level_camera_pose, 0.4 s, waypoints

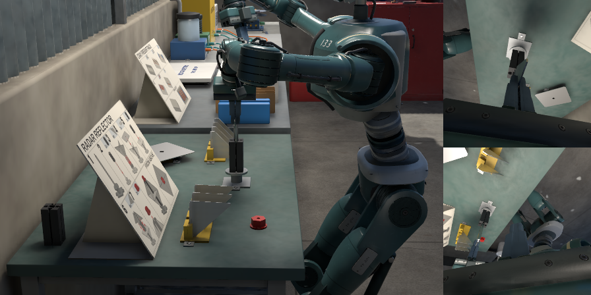R 68 309 2080, 22 94 -26, 76 0 65, 0. L 29 458 1775, 1 94 33, -100 -1 7, 1. Base. Camera 664, -1 29 96, 100 2 0
R517577770522594474576500565000 L507615694501594533400499507001 B500500500

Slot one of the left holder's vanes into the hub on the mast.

L507616694502595533400500507000
